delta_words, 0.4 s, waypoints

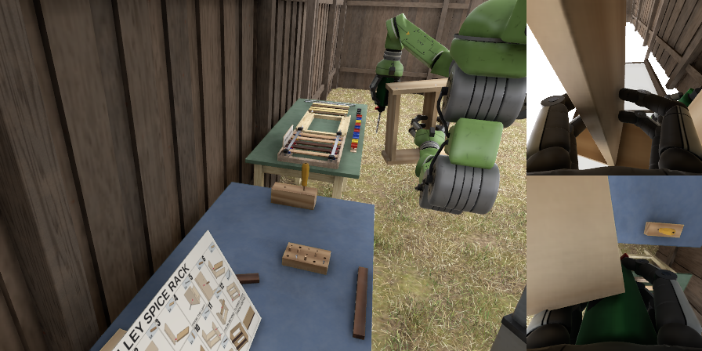R 458 312 1326, -3 100 4, -98 -3 19, 17, tips 20 -16 144, 18 18 145, -18 18 145, -18 -18 145. L 608 362 1245, 27 -36 89, -95 2 30, 11, tips 17 12 129, 18 -14 130, -18 -13 131, -18 14 128. Base. Camera 790, 1 43 90, 100 -3 0

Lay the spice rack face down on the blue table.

R left 1 near 1 tipaway 1 close 15t499528484i500459474m501458474r501541475 L right 3 up 3 away 2 tipnear 1 cw 1 tipleft 1 close 11t502479482i499533461m499535470r499469486 B514501502
